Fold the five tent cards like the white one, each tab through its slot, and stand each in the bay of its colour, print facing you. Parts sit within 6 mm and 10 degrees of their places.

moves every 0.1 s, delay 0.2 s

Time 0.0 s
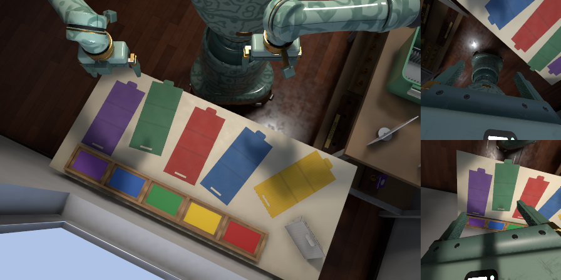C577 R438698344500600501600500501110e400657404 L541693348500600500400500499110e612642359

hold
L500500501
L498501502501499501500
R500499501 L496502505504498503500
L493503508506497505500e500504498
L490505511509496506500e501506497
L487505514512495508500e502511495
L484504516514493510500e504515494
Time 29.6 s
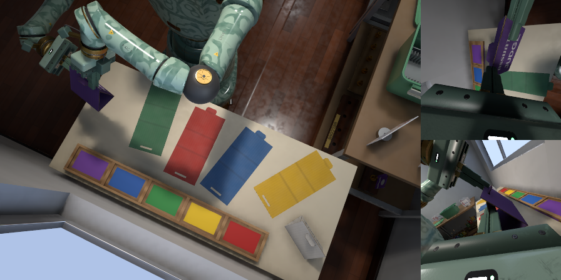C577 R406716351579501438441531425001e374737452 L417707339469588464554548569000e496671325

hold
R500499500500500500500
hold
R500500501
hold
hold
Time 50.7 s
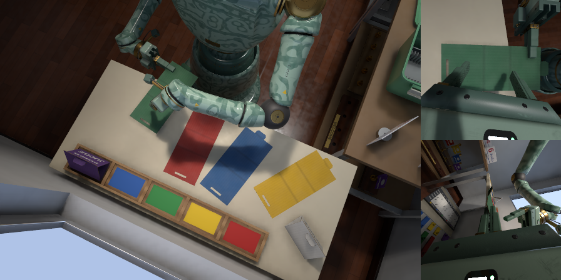C577 R469763379583499445500400501001e455750472 L460748351465588531570503571090e549711319

R501483502494500504500 L511433502495497498500e496450486
R503469504489500507500 L511433502494497498500
R503457504484500510500e504497506 L512433501494497499500
R502450500477499514500e503502497 L513434501493496498500
R500448493471499517500e499507485 L515434501491495497500
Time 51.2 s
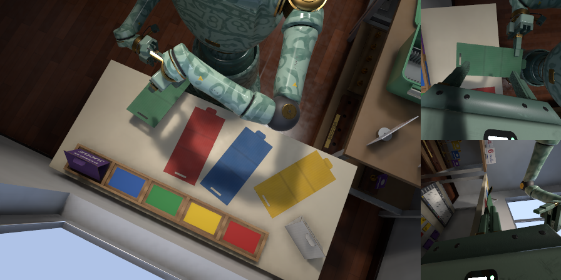C577 R470750380583499445510402516001e456748475 L466713352465592520566509575090e549683312

R496456482468499519500e494513471 L519435501486492496500
R493470472467499520500e491516457 L524439501481489496500
R490481465466499520500e491516448 L527453501478487495500
R488489461466499520500e493513445 L526468500477486494500
R487494458467499520500e494508443 L521480500480488495500
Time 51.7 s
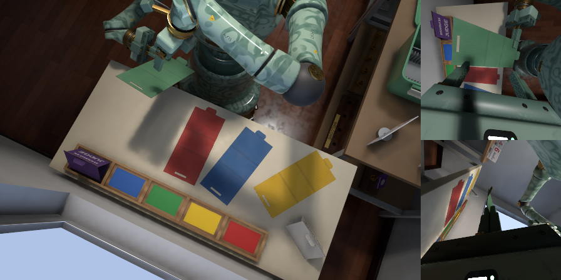C577 R467731369585497447539437567001e453755457 L478681352471595487553527580090e552644320

R486496456468499520500e495503444 L514487500486492497500
R486498455467500521500e495499444 L508494500493496498500
R486500455467500520500e497496447 L503498499
R487500459471500518500e498493453
R489500465475500516500e498491460
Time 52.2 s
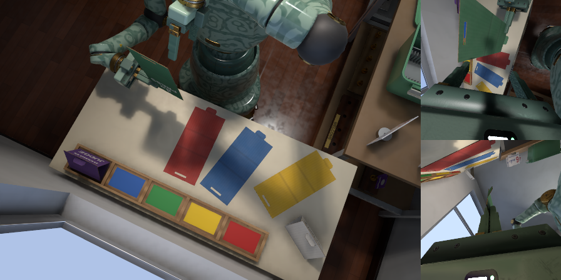C577 R459729345587498451549506587001e450756427 L485676352479591463545542579090e554629329

R492500474481500512500e499492470
R494500482487501508500e501494480
R497501491494501504500
hold
hold
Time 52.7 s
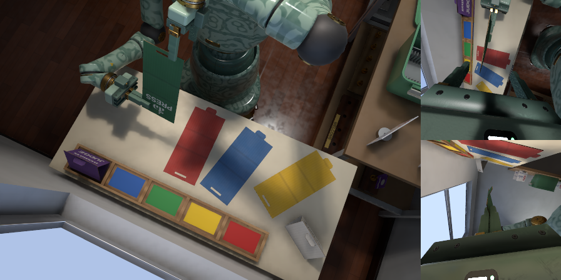C577 R455729332588499452544543579001e449753412 L485675352479591463545542579090e554629329

hold
L496498496500500500460
L492497491500500499460
L491502488499500499460
L493508488499500500472
